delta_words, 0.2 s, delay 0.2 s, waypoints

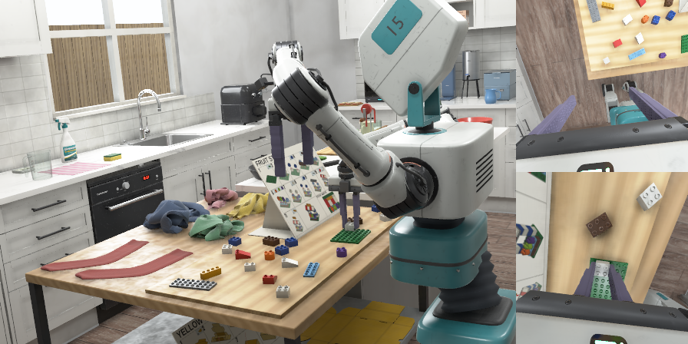R 265 617 1992, 0 100 0, 88 0 -47, 30. L 65 286 1426, 0 100 0, 53 0 85, 128. Base. Camera 657, -2 20 98, 100 8 0

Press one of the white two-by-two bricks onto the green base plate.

R right 3 down 3 away 3 tipaway 0 close 11 L left 1 B500500500
